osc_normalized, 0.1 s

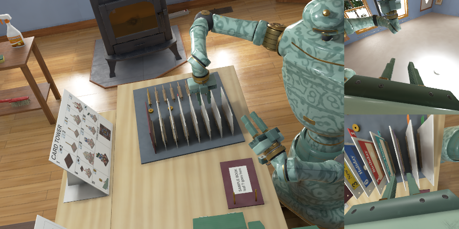R 462 -308 178, 0 -1 -100, -86 50 0, 28. L 535 21 348, -12 -89 45, 94 4 33, 36. Base. Camera 1203 674 1257, -37 -64 -67, -77 62 -16

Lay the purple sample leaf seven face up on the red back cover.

[-0.003, -0.006, -0.020, 0.000, 0.000, 0.000, 0.49, 0.000, 0.000, 0.000, 0.000, 0.000, 0.000, 0.35, 0.000, 0.000, 0.000]
